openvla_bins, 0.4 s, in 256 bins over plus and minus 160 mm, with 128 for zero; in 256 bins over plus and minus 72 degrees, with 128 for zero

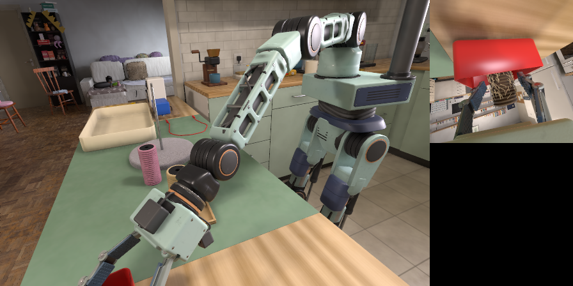R -155 236 288, -55 75 -37, 75 25 -62, 85. Base. Camera 409, -5 -91 -41

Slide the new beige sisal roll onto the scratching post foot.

146 103 142 128 128 128 157 128 128 128
